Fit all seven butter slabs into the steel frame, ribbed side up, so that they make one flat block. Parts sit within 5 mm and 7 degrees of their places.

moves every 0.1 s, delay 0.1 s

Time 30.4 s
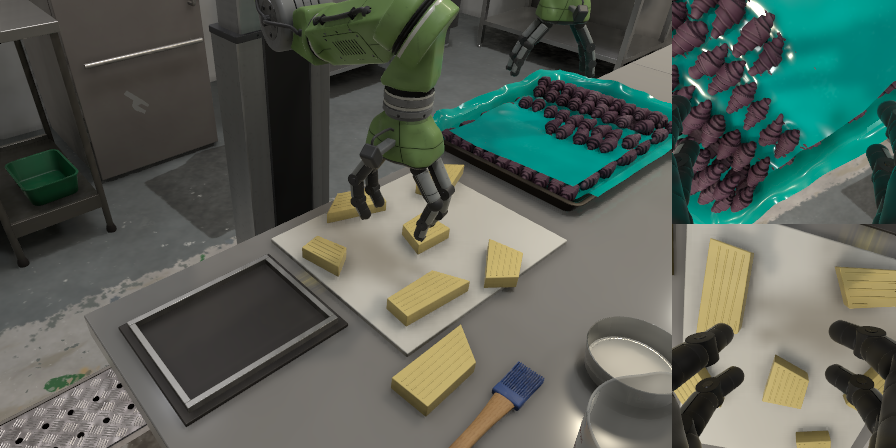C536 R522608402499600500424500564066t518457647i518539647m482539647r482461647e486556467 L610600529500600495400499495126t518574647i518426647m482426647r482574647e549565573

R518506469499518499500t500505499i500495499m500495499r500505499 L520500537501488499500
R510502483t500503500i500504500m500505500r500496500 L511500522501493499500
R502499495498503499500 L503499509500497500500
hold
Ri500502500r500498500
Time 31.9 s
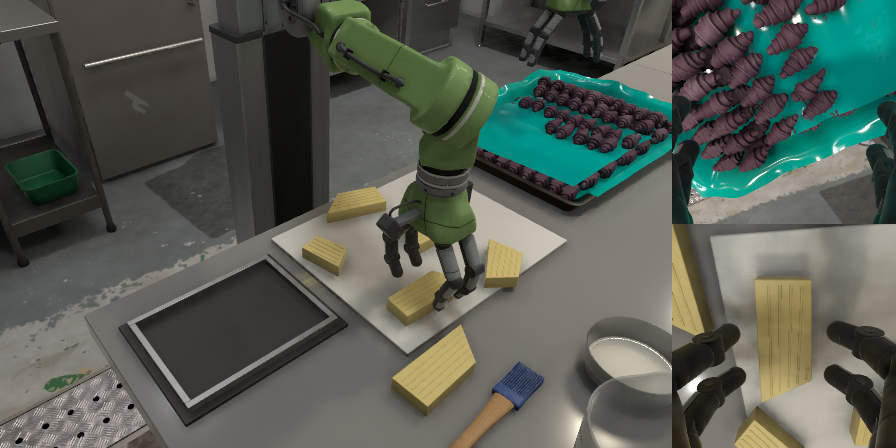C536 R529624391500600500439500579061t518462647i518538646m482539646r482462646e491550458 L618600541501600495402500480126t518574647i518426647m482426647r482574647e551565575

R499507503
hold
R498499503
hold
hold
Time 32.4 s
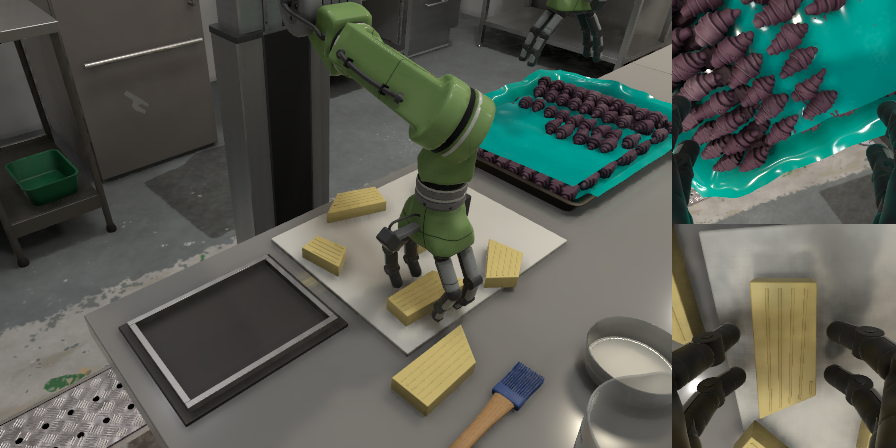C536 R529627391500600500439500579061t518462647i518538646m482539646r482462646e491550458 L618600541501600495402500480126t518574647i518426647m482426647r482574647e551565575

hold
hold
R498498504
R497497504
R497498504
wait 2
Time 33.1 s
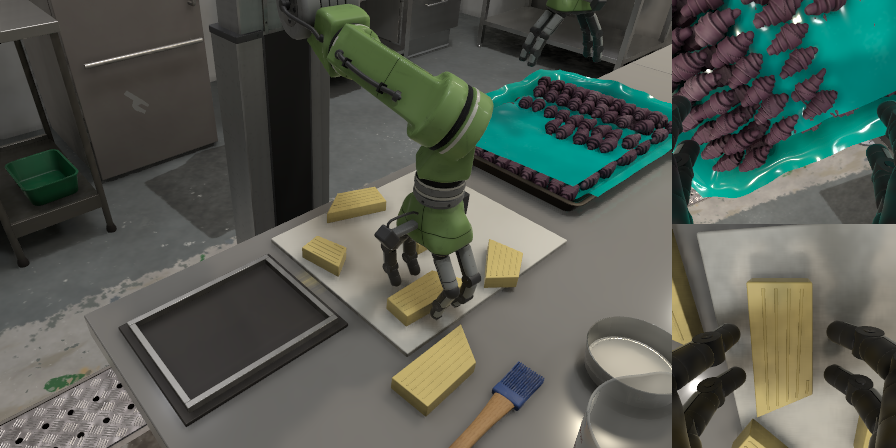C536 R529627391500600500439500579061t518462647i518538646m482539646r482462646e491551459 L618600541501600495402500480126t518574647i518426647m482426647r482574647e551565575

hold
Rt500506500i500494500m500494500r500506500
Rt500511500i500489500m500489500r500511500
Rt500511500i500488500m500488500r500512500
Rt500504499i500494499m500494499r500506499
Rt500512496i500483495m500482495r500517495
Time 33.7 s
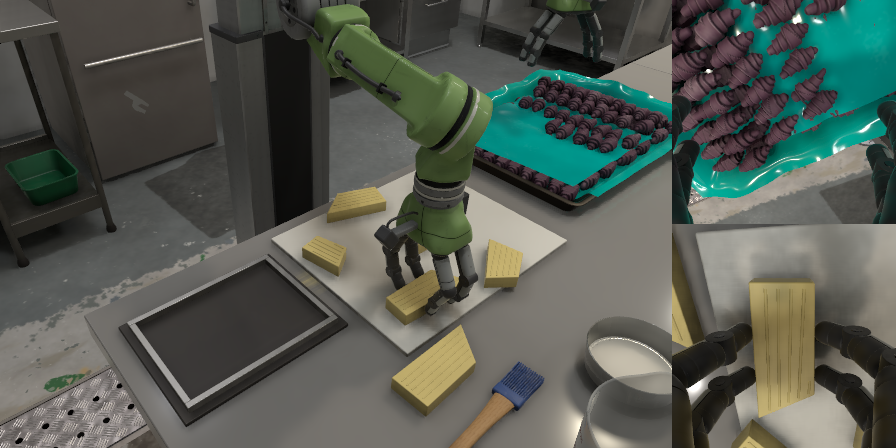C536 R529627391500600500439500579041t518472647i518529647m482530647r482471647e491551459 L618600541501600495402500480126t518574647i518426647m482426647r482574647e551565575

Rt500521492i500471489m500470489r500530489
R499495502t500524491i500467487m500465486r500535486
R499489502
R497482503500501500500t500522492i500469488m500467487r500533487
R494476503500504500500t500521493r500532488
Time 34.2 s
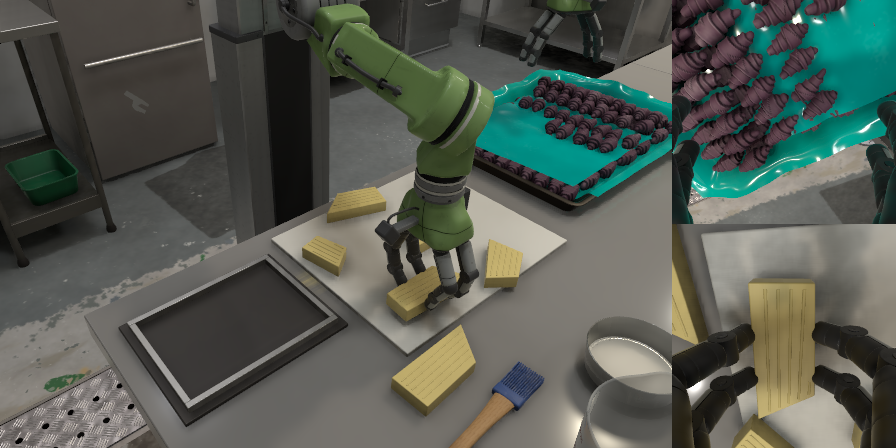C536 R529625391500600500439500579037t518474645i518527646m482528646r482472646e491551459 L618600541501600495402500480126t518574647i518426647m482426647r482574647e551565575

R487476503500511500500i500470489m500469488r500531488
R480481504500521500500
R475488505501527501500t500520494i500472490m500470489r500530489
R474493504501529501500
R475496504500530500500t500519493r500529489
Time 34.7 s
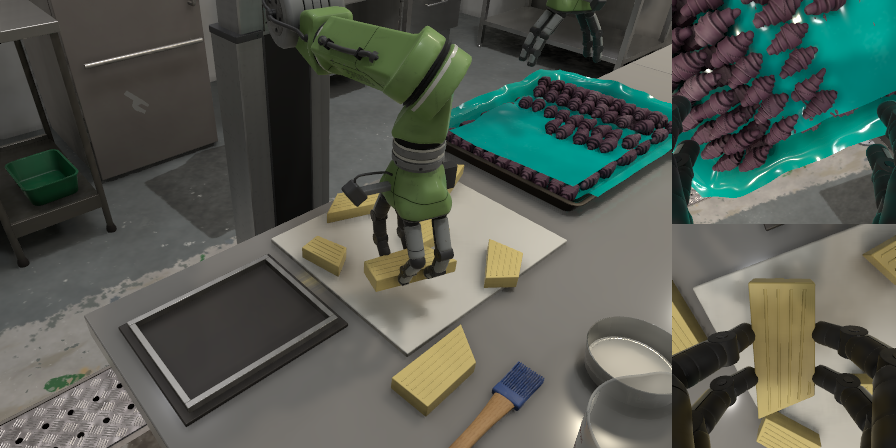C536 R521615392500600500467500594037t518474646i518527646m482528646r482472646e486556462 L618600541501600495402500480126t518574647i518426647m482426647r482574647e551565575

R477498504500530500500t500518494i500473491m500471490r500528490
R478499504501529500500
R479499503501529500500i500474491m500473490r500527490
R479499503500530501500t500517494i500475491m500473491r500527491
R480499503500530501500r500526491
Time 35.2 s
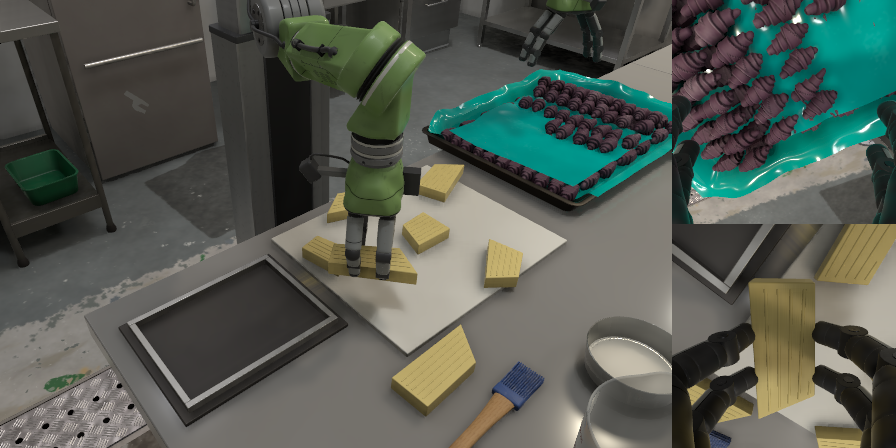C536 R508615393500600500527500596037t518473646i518527646m482528646r482472646e479561465 L618600541501600495402500480126t518574647i518426647m482426647r482574647e551565575

R481500504500529500500
R481499504500529500500
R481499504500529500500
R481499503501529500500
R481499503501529500500
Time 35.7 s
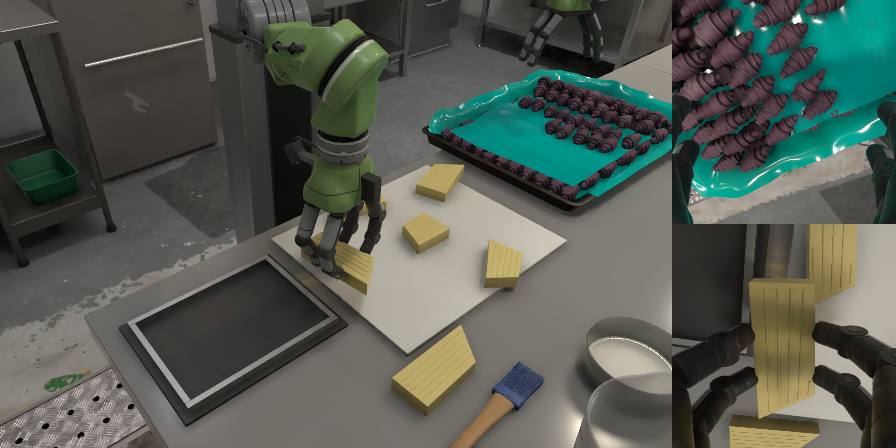C536 R498615394500600500572500569038t518473646i518527646m482528646r482472646e474564468 L618600541501600495402500480126t518574647i518426647m482426647r482574647e551565575

R481500503500529500500
R481500503500529500500
R481499504500529500500
R481499504500529501500
R481499503500529501500
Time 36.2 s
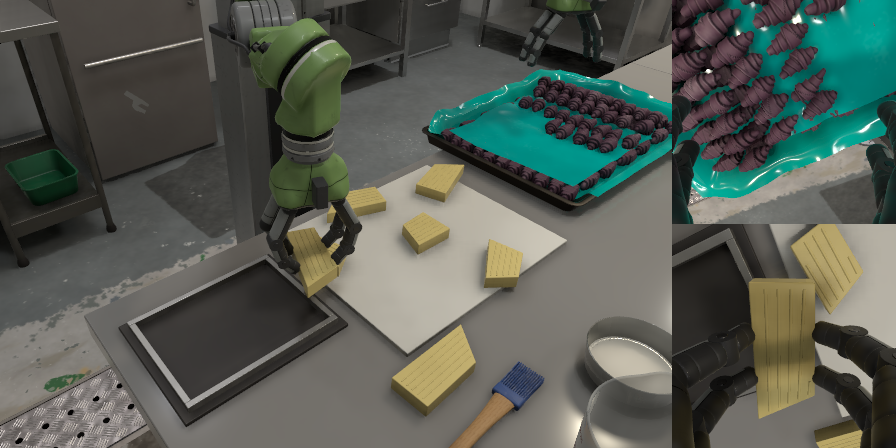C536 R490615395500600500596500527038t518473646i518527646m482528646r482472646e470566469 L618600541501600495402500480126t518574647i518426647m482426647r482574647e551565575

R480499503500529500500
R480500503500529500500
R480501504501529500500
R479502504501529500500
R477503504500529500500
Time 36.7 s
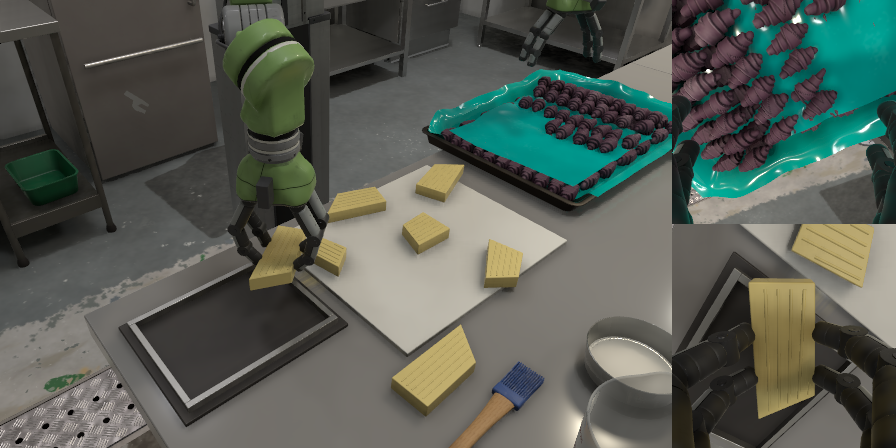C536 R480615396500600501597500474038t518473646i518527646m482528646r482472646e466568471 L618600541501600495402500480126t518574647i518426647m482426647r482574647e551565575

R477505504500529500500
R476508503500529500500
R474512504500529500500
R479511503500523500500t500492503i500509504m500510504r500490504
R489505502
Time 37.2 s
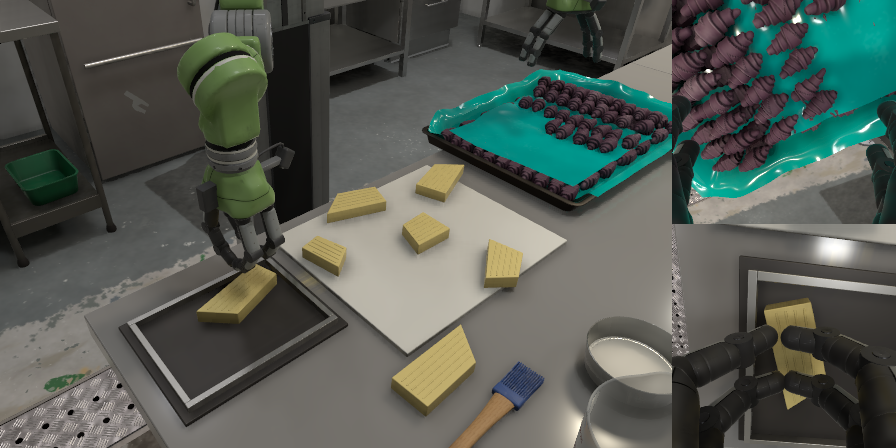C536 R467620398500600501570500429000t518489641i518505638m482507639r482493639e461571473 L618600541501600495402500480126t518574647i518426647m482426647r482574647e551565575

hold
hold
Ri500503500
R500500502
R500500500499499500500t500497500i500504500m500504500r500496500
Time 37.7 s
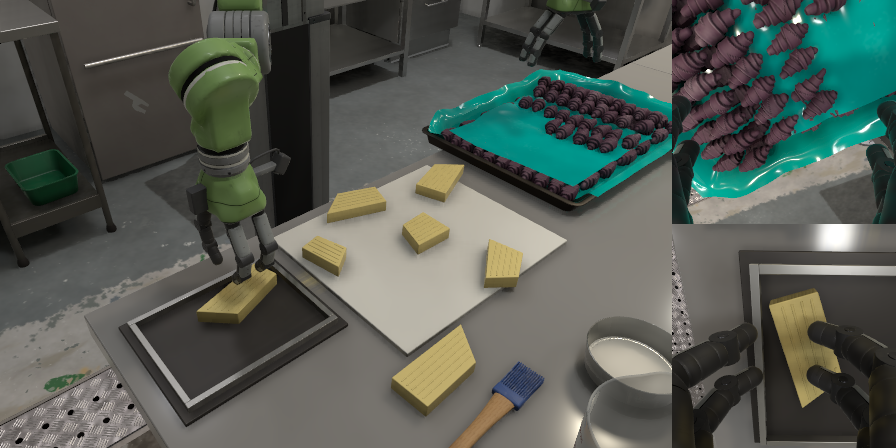C536 R466620398500600501567500425035t518474646i518525646m482525647r482475646e460572474 L618600541501600495402500480126t518574647i518426647m482426647r482574647e551565575

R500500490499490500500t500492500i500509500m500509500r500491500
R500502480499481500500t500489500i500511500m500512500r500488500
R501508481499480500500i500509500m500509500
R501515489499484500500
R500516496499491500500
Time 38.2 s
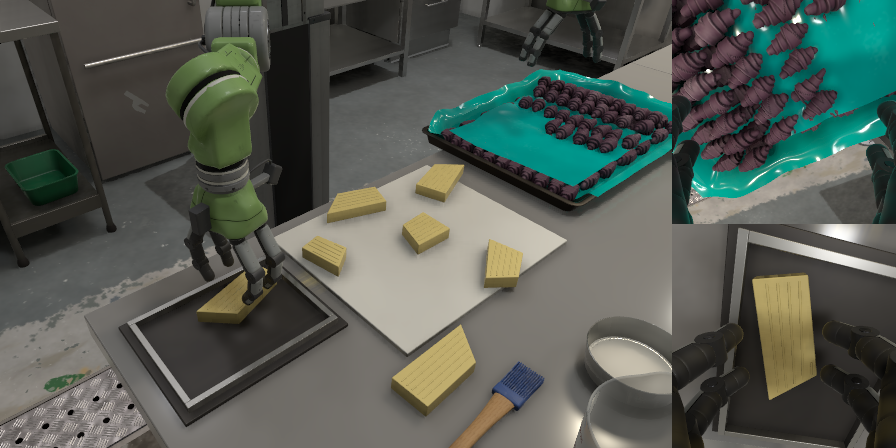C536 R466623391500600500582500443057t518463646i518536646m482537647r482464646e460569468 L618600541501600495402500480126t518574647i518426647m482426647r482574647e551565575

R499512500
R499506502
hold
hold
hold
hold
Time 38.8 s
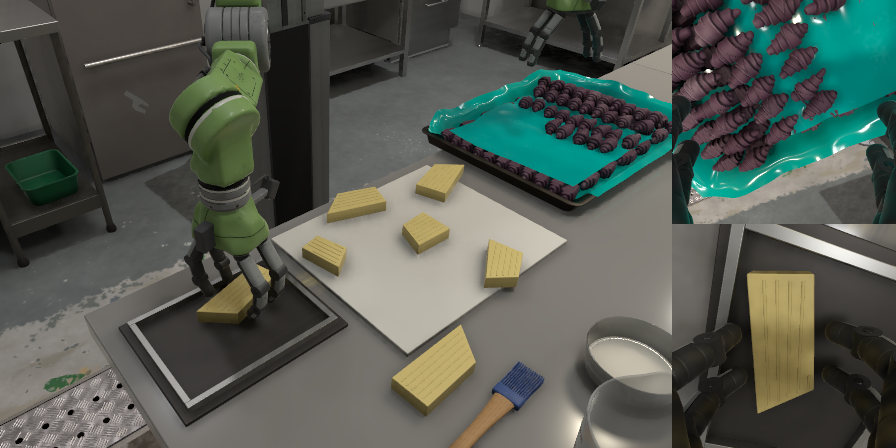C536 R466628390500600499585499447058t518463646i518537646m482537647r482463646e460569468 L618600541501600495402500480126t518574647i518426647m482426647r482574647e551565575

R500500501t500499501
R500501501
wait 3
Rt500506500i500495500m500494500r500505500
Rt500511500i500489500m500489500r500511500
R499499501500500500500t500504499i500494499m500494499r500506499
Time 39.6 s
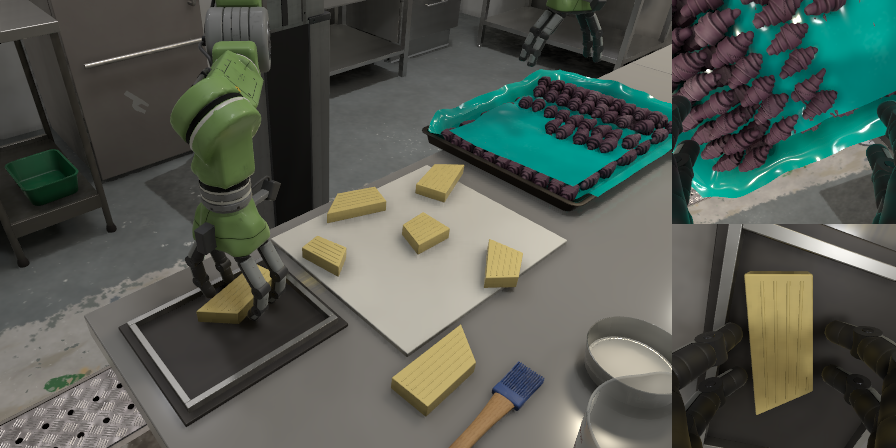C536 R466628390500600499585500447053t518466647i518535647m482535647r482465646e461569468 L618600541501600495402500480126t518574647i518426647m482426647r482574647e551565575

Rt500513497i500481496m500482496r500519496
Rt500521493i500470490m500470490r500530490
R500499501t500526490i500465486m500463485r500537485
R500495501t500524491i500468487m500465486r500535486
R500488502t500521492i500470488m500468488r500532488
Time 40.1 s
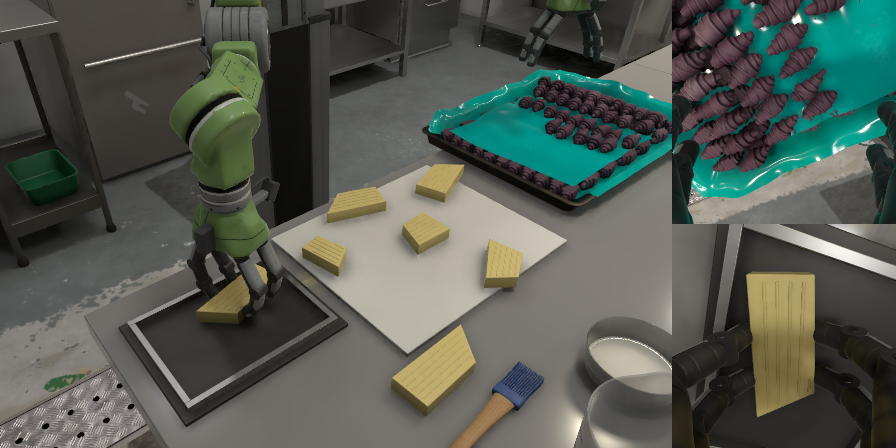C536 R466628390500600500585500447038t518473646i518527645m482528646r482472646e461569468 L618600541501600495402500480126t518574647i518426647m482426647r482574647e551565575

R499483504500505500500t500520493i500472489m500470489r500529489
R498480509500513500500t500519494i500473490m500472490r500528490
R497485514501519500500t500518494i500474491r500527491
R497493518501519500500m500473491
R497499516501514500500t500517494i500475491
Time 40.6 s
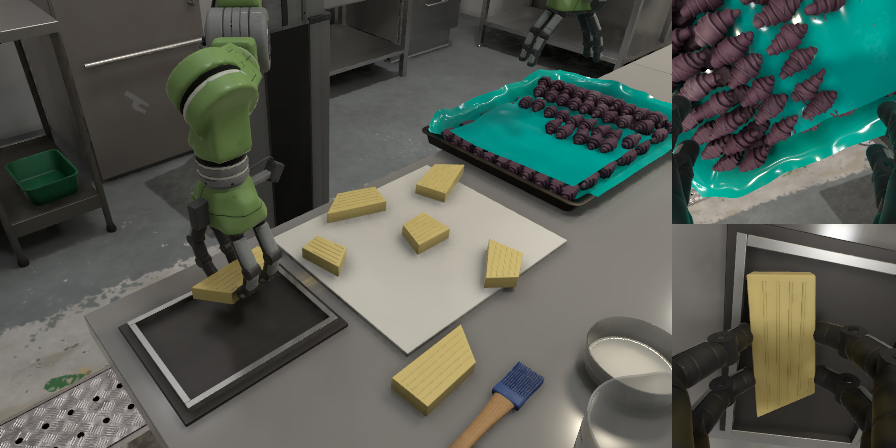C536 R466620393500600500573500432038t518473646i518527646m482528646r482472646e460570471 L618600541501600495402500480126t518574647i518426647m482426647r482574647e551565575

R498500509
hold
R500500501
hold
hold
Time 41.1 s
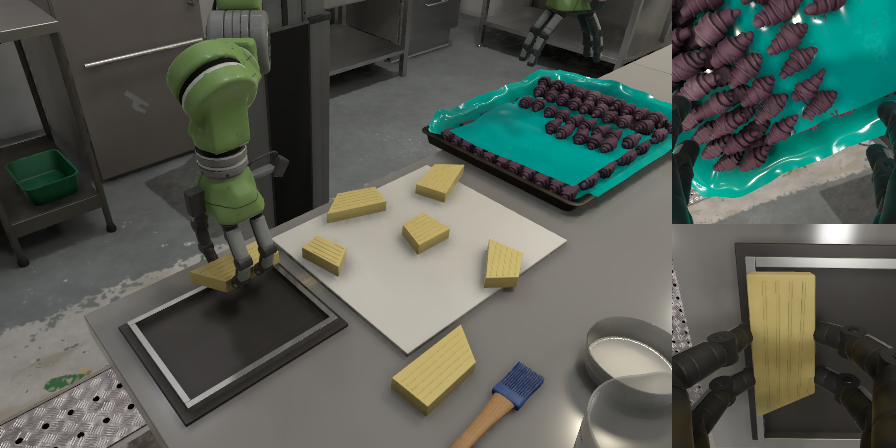C536 R465621396500600500567500426038t518473646i518527646m482528646r482472646e460571473 L618600541501600495402500480126t518574647i518426647m482426647r482574647e551565575

R500503501
R500507500
R500509500
R500509500
R499507500499501500500
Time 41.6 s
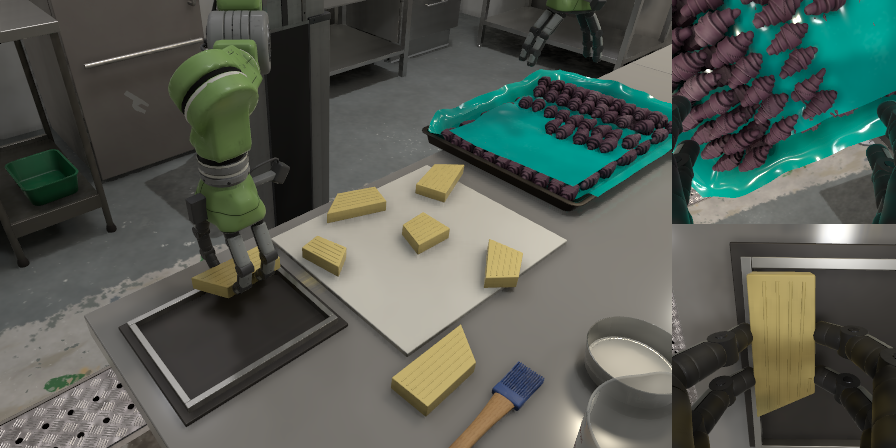C536 R465623396500600501567500426038t518473646i518527646m482528646r482472646e460571473 L618600541501600495402500480126t518574647i518426647m482426647r482574647e551565575

R499505501
R499503501
R500501502
R500500503
R500500505
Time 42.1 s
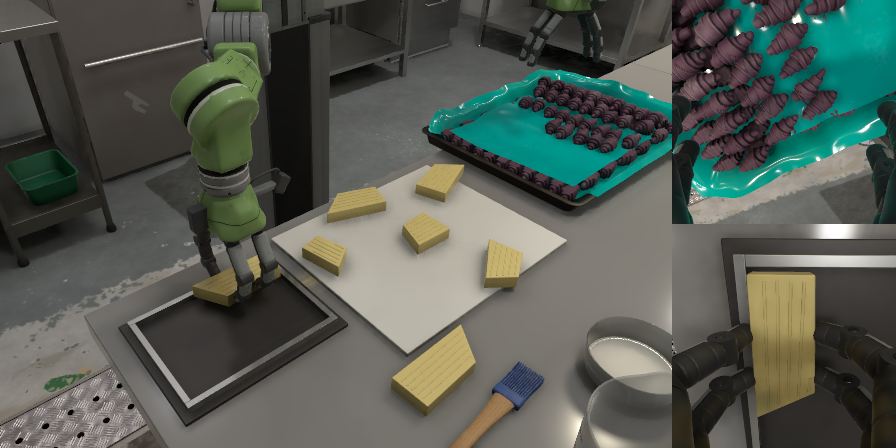C536 R465626396500600500566500425038t518473646i518527646m482528646r482472646e460572473 L618600541501600495402500480126t518574647i518426647m482426647r482574647e551565575

R500500505
hold
hold
Rt500513496i500481494m500479494r500521494
R500499502t500505499i500493499m500493499r500507499
Rt500499500i500501500m500501500r500499500
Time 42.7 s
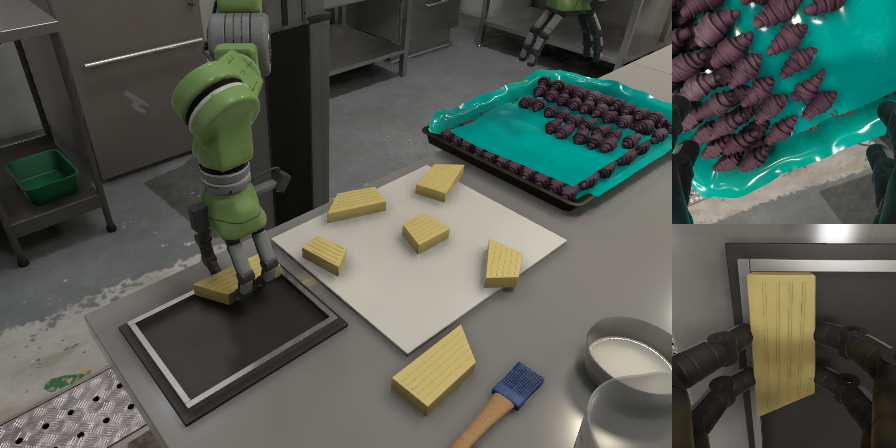C536 R465627397500600500566500425038t518473646i518527646m482528646r482472646e460573474 L617600541501600495402500480126t518574647i518426647m482426647r482574647e551565575

Rt500499500i500501500r500499500
Rt500498500i500501500m500501500r500498500
Rt500498500i500501500m500501500r500498500
Rt500494500i500506500m500505500r500495500
Rt500489500i500512500m500511500r500489500
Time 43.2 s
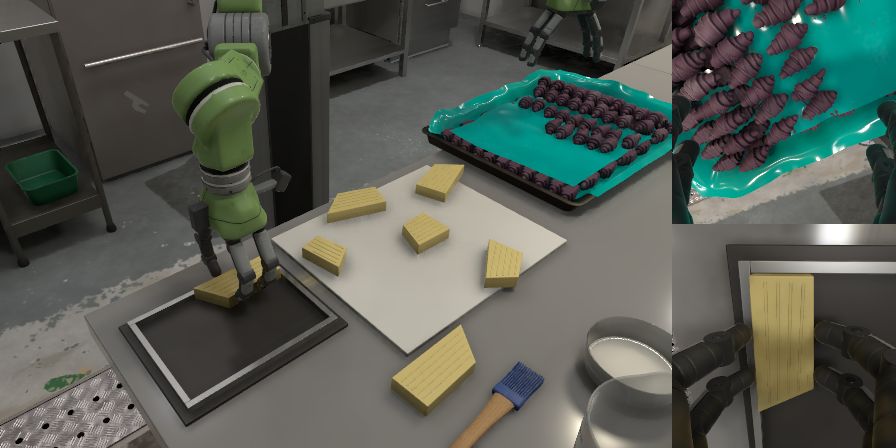C536 R465626397500600500566500425043t518470646i518529646m482531646r482469646e460573474 L618600541501600495402500480126t518574647i518426647m482426647r482574647e551565575

Rt500488500i500513500m500512500r500488500
hold
hold
hold
hold
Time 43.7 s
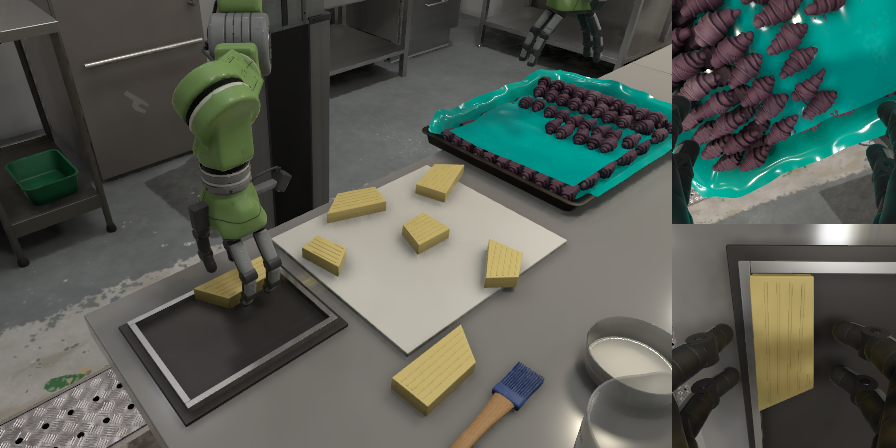C536 R465626397500600500566500425071t518457646i518543646m482544646r482456646e460573474 L618600541501600495402500480126t518574647i518426647m482426647r482574647e551565575

hold
R499488501t500502500i500498500m500498500r500502500
R501478503500498499500t500506500i500492500m500492500r500508500
R510473509502489498500t500501500i500499500m500498500r500502500
R519476517504479497500
R525483521505473497500m500503500
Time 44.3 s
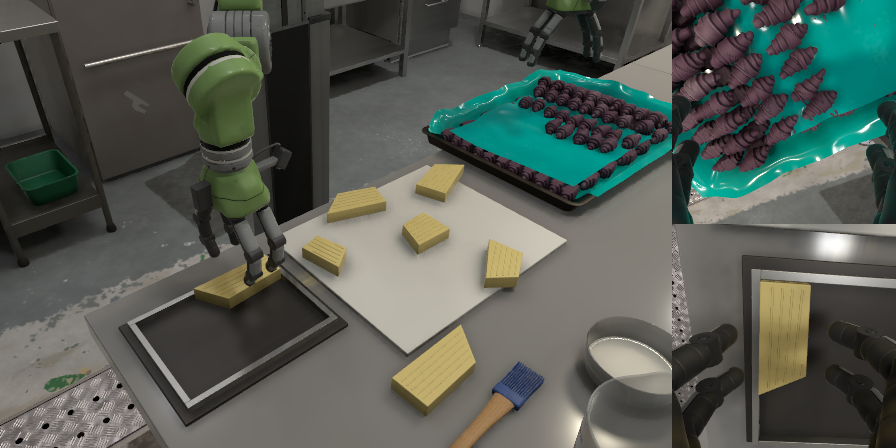C536 R468618399502600501574499432064t518460646i518540646m482540646r482460646e460572474 L617600541501600495402500480126t518574647i518426647m482426647r482574647e551565575

R527491523506471497500
R527497523506470497500
R526500522507469497500
R525500520507469498500e512487499
R524500519507470499500
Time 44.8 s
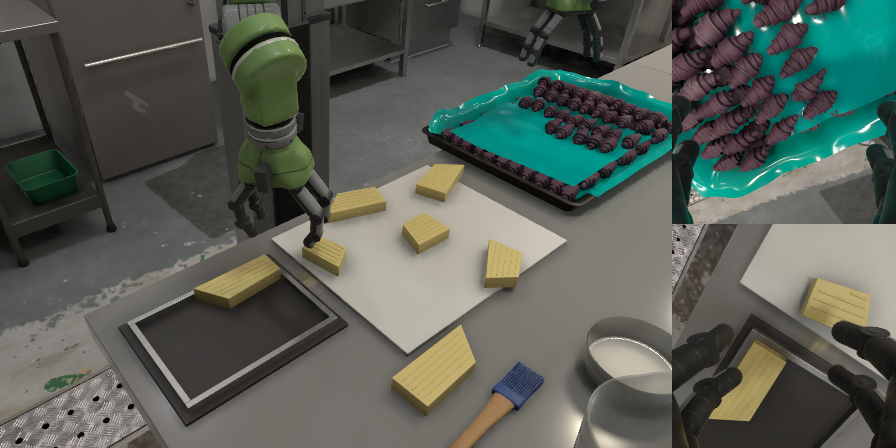C536 R482615410503599513598500480068t518458646i518542646m482542646r482459646e465570477 L618600541501600495402500480126t518574647i518426647m482426647r482574647e551565575

R523499519507470500500
R522500519507470500500
R522498518506470501500
R521500518506470501500
R521500518506470502500
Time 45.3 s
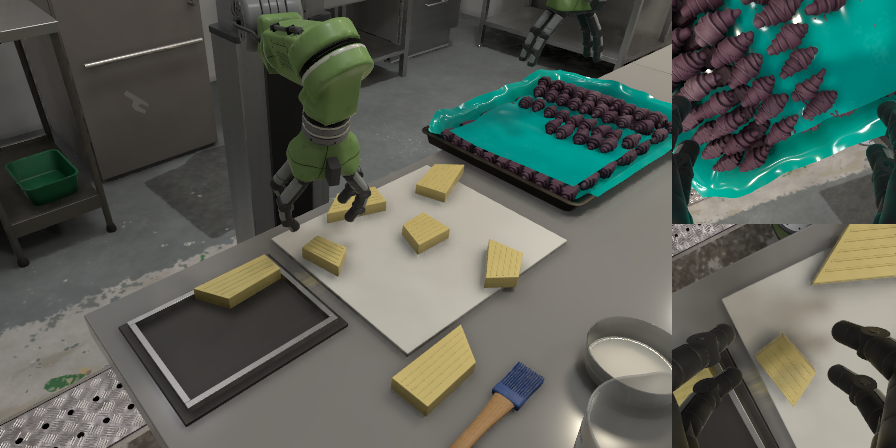C536 R495615421490597524592500539068t518458646i518542646m482542646r482459646e473562478 L618600541501600495402500480126t518574647i518426647m482426647r482574647e551564575

R521499518506470503500
R521499518505470504500
R521500518505470504500
R521500518504470505500
R520499518504470505500
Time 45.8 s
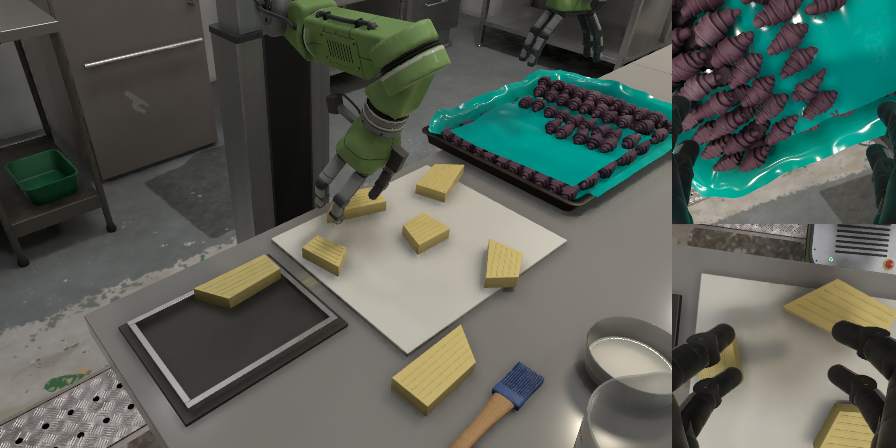C536 R505615429472593523562500579068t518458646i518542646m482542646r482459646e480557481 L618600541501600495402500480126t518574647i518426647m482426647r482574647e551564575

R520499519503470505500
R520500519502471506500
R521500520502471506500
R521500520501470506500
R521500520500470506500
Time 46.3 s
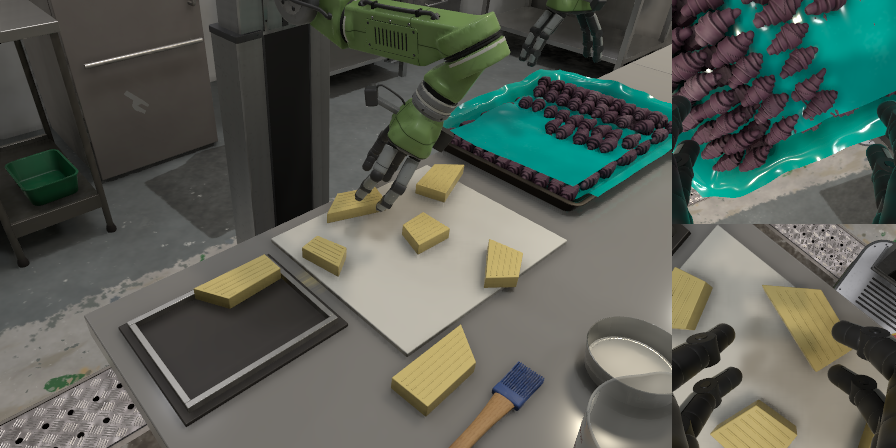C536 R516615438453588506511500599068t518458646i518542646m482542646r482459646e488555487 L618600541501600495402500480126t518574647i518426647m482426647r482574647e551564575

R521500520500470506500
R522500521499470506500
R522500522498470506500
R523500522498470506500
R523500523497470505500
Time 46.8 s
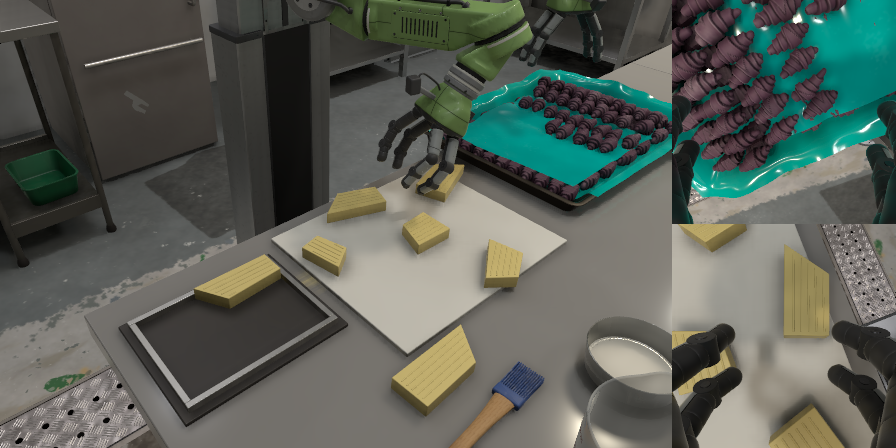C536 R527615448448582476457500590068t518458646i518542646m482542646r482459646e491556499 L618600541501600495402500480126t518574647i518426647m482426647r482574647e551564575

R524501524496470505500
R525502525496471504500
R526503525496473503500
R524503523496477503500
R514502515498486502500
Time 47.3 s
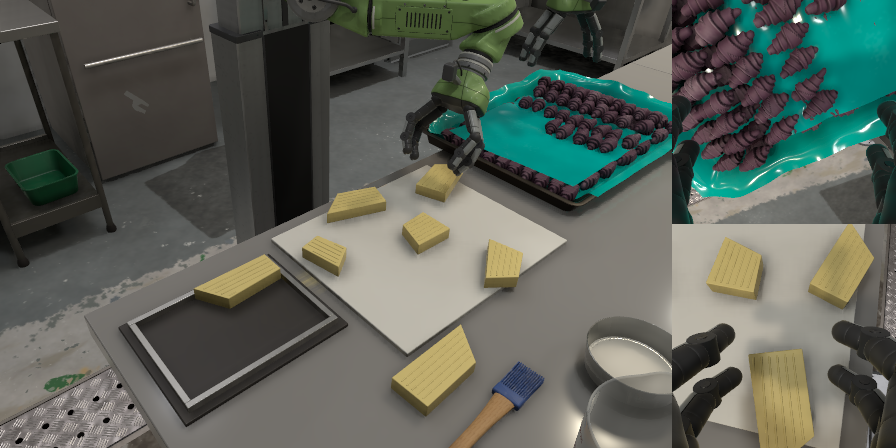C536 R542615460462575446418499557068t518458646i518542646m482542646r482459646e490560510 L618600541501600495402500480126t518574647i518426647m482426647r482574647e551564575

R505500506
R499500501500499499500
hold
hold
hold
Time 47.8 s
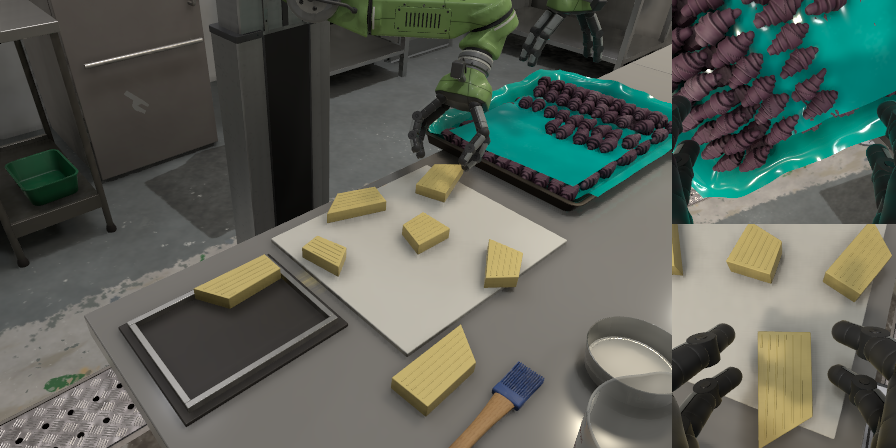C536 R545616462467574442413499549068t518458646i518542646m482542646r482459646e489561512 L618600541501600495402500480126t518574647i518426647m482426647r482574647e551564575

hold
hold
R498500499
hold
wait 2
R499507500
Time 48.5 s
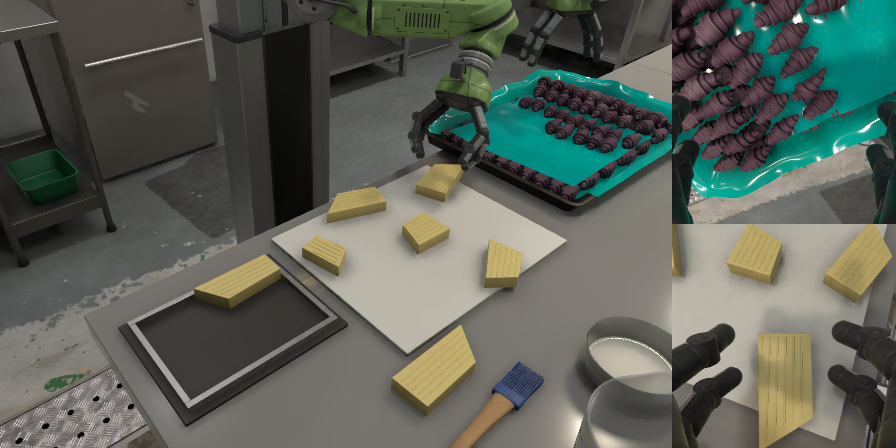C536 R544616462467574442413500549068t518458646i518542646m482542646r482459646e489561512 L618600541501600495402500480126t518574647i518426647m482426647r482574647e551564575

R498515500
R498517500
R498515501500500499500
R499512501
R499509501
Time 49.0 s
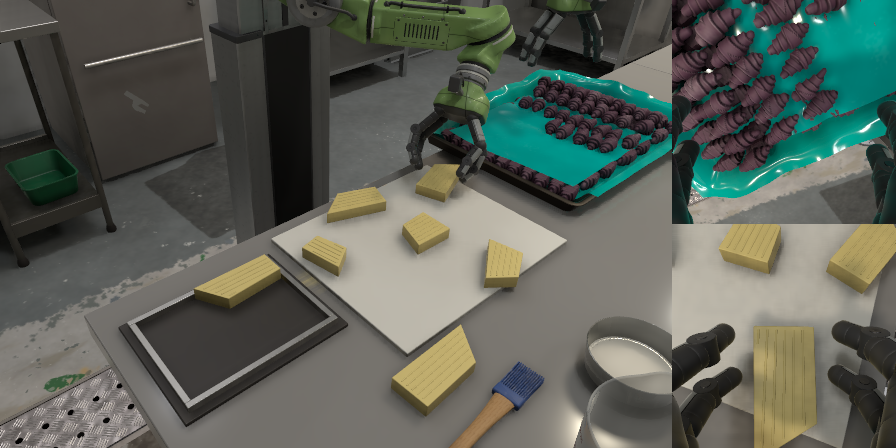C536 R544622462466574442413500550068t518458646i518542646m482542646r482459646e489563512 L618600541501600495402500480126t518574647i518426647m482426647r482574647e551564575

hold
hold
hold
Rt500506500i500494500m500494500r500506500
Rt500511500i500489500m500489500r500511500
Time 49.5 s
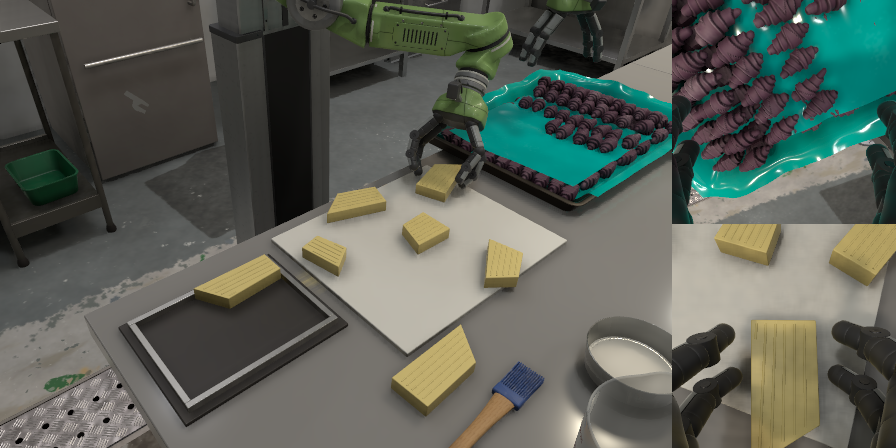C536 R544624462467574442413500549066t518459646i518541646m482541646r482460646e489564512 L618600541501600495402500480126t518574647i518426647m482426647r482574647e551564575

Rt500504500i500494500m500494500r500506500
Rt500512498i500482497m500482497r500518497
Rt500503500i500497500m500497500r500503500
Rt500504500i500494500m500492499r500507499
Rt500509498i500486497m500479495r500520495
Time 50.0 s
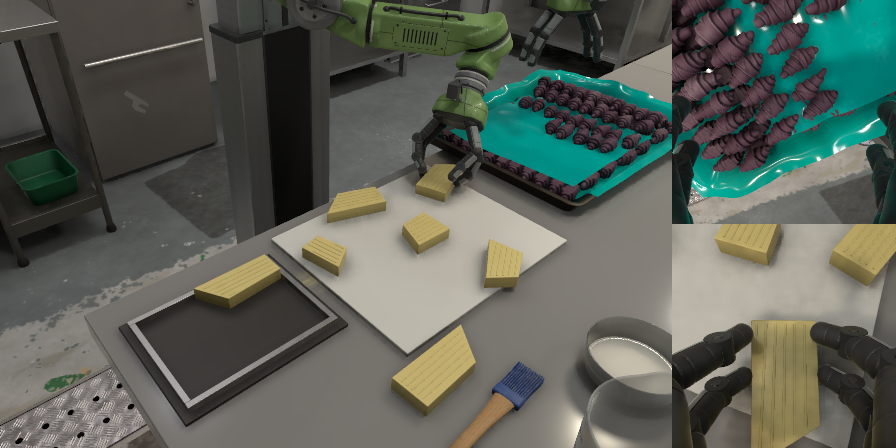C536 R544624462467574442413500549041t518471646i518527645m482533646r482468646e489564512 L618600541501600495402500480126t518574647i518426647m482426647r482574647e551564575

Rt500516495i500477492m500472491r500528491
R499497500t500497501i500506501m500498500r500502500
R499490500i500515504r500502501
R497483499
R495477498m500496500r500504500
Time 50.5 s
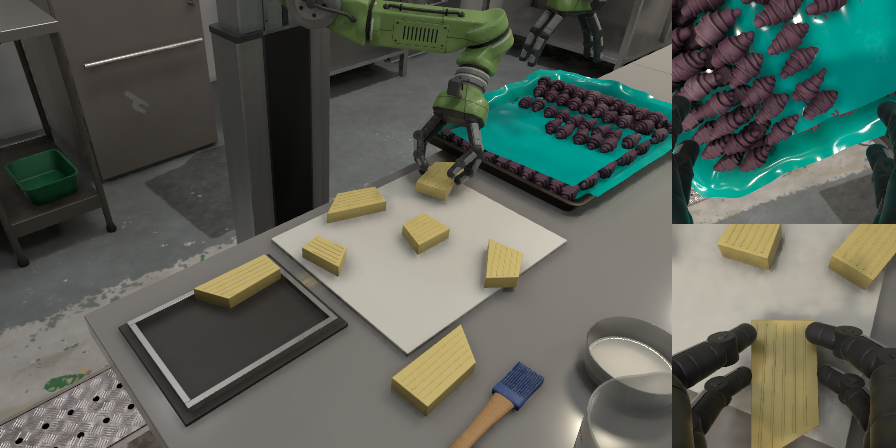C536 R544622461467574442413500549038t518472646i518526646m482533647r482467647e489563512 L618601541501600495402500480126t518574647i518426647m482426647r482574647e551564575

R487477491500501500500
R475480480500502500500r500505499
R462487470500503500500m500495499r500506499
R454493463500504500500m500494499
R450498460499505501500r500506499
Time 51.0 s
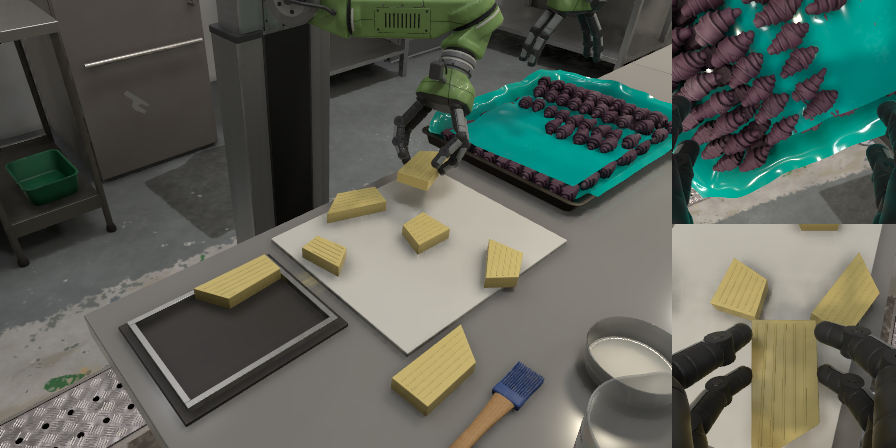C536 R532613452466575443414500552043t518470646i518529646m482532647r482468647e481562511 L618601541500600495402499480126t518574647i518426647m482426647r482574647e551564575

R449500460499505501500r500507499
R449500459499505501500m500493498
R449500459499505500500r500508498
R449500459499505500500m500492498
R449500460499505500500r500508498
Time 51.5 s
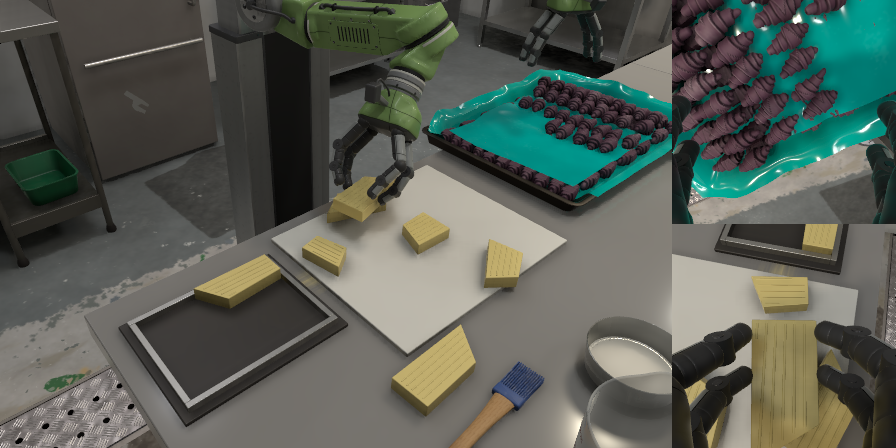C536 R503612427460575447420500560043t518470646i518529646m482532647r482468647e467565510 L618600541500600495402499480126t518574647i518426647m482426647r482574647e551564575

R450500459499506501500r500508498
R449500459499506501500m500491498r500509498
R450499459499505500500
R449499459499505500500m500490498
R449499459499505500500r500510498
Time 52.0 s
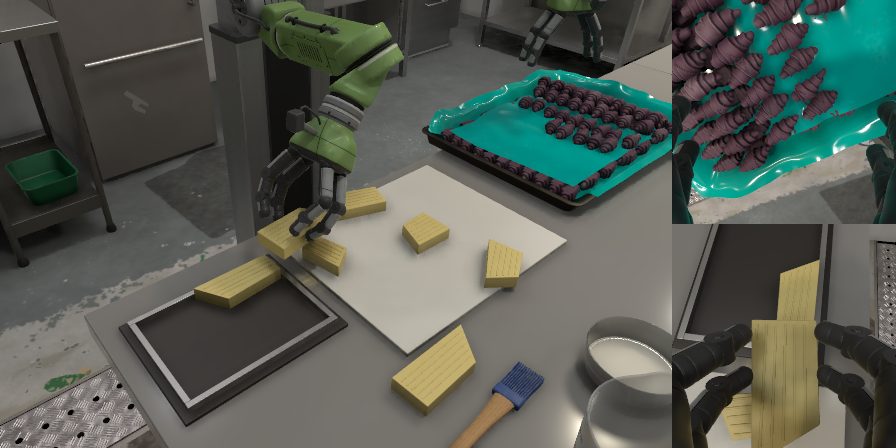C536 R480613408456575451426500567043t518470646i518529646m482532647r482468647e466565505 L618600541501600495402500480126t518574647i518426647m482426647r482574647e551564575

R449499459499505500500m500489498
R450502459500504500500
R451505459500504500500r500511498
R456509464499503500500m500488498
R464514471499502500500
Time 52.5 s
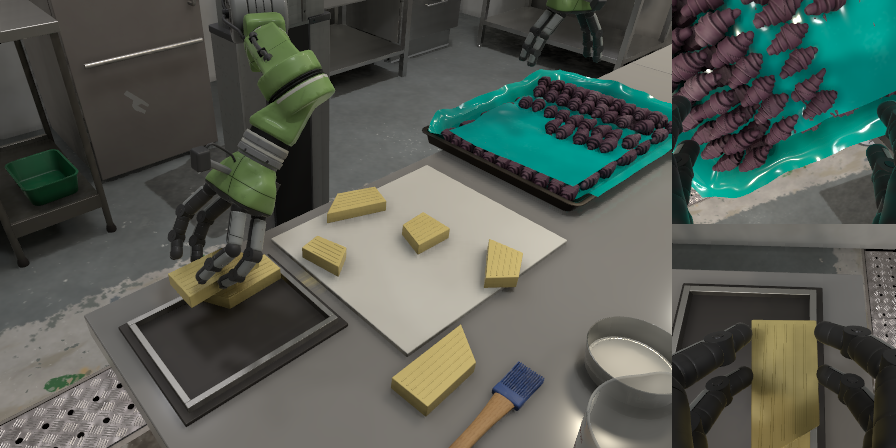C536 R454614386451575455432500573043t518470646i518529646m482532647r482468647e465565491 L618600541501600495402500480126t518574647i518426647m482426647r482574647e551564575

R476513481499501500500r500512498
R490506492m500487498
R498501499499500500500
Rr500513498
hold
